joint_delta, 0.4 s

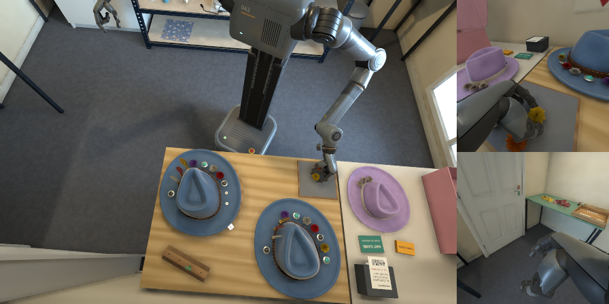R joints -48 55 57 102 93 -65 18, 294 -670 1130, 25 44 -86, 77 -63 -10, 31, tips 17 14 123, 26 79 125, 6 44 75, -13 40 67. L joints -36 55 -10 106 -6 -37 129, 386 500 872, 44 -23 -87, -32 -94 9, 16, tips 17 -24 124, 25 -68 125, 6 -44 73, -13 -40 64. Torso joints 800. Base. Camera 912 257 1963, -36 -16 -92, -48 88 4

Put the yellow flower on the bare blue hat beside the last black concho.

Rt500500500i500499500m500500500r500500500 L488511511520511490497484t500493499i500506499m500500496r500499497 B500500500
